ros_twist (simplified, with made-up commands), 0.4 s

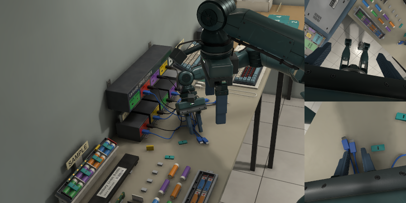R 427 -381 40, -12 49 -86, 97 24 0, 28. L 455 102 466, 0 0 -100, 0 -100 0, 110. Base. Camera 602 806 915, -1 -85 -52, -100 6 -7

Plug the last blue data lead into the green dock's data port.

right_twist: {linear: {x: 0.011, y: -0.007, z: -0.043}, angular: {x: -0.01, y: 0.00, z: -0.03}}
right_gripper: {position: 0.028}
left_twist: {linear: {x: 0.000, y: 0.000, z: 0.000}, angular: {x: 0.00, y: 0.00, z: 0.00}}
left_gripper: {position: 0.110}
cmd_vel: {linear: {x: 0.000, y: 0.000}, angular: {z: 0.000}}
